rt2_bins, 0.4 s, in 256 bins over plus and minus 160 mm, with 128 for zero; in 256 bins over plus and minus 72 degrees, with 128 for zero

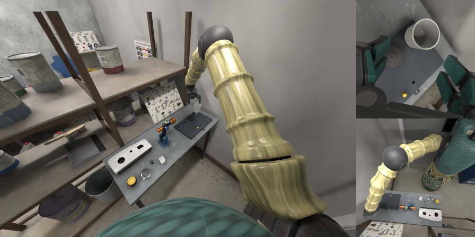R 942 -464 196, 19 -35 -91, -49 -84 22, 84. Base. Head -19 42. Camera 129 -28 800, 70 -24 -67, -32 -95 0

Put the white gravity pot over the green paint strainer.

0 153 90 112 158 142 97 63 128 128 128 128 128
